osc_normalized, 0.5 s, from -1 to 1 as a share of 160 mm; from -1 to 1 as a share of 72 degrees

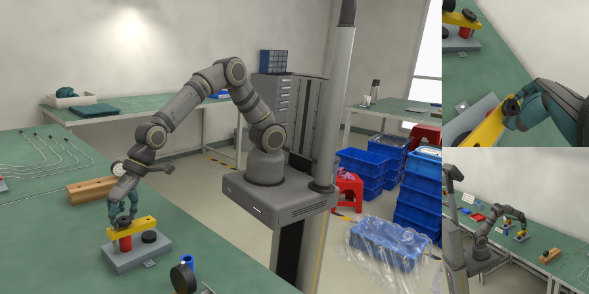R 582 93 909, -1 0 -100, 94 33 -1, 19, tips 11 17 104, 13 61 105, 6 36 57. Base. Camera 744 762 1324, -52 -79 -32, -84 54 3

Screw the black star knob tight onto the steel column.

[0.003, -0.008, 0.006, 0.000, -0.002, -0.668, 0.90, 0.000, 0.000, 0.000, 0.000, 0.000, 0.000, 0.000, 0.004, -0.019, 0.000, 0.000, 0.000]
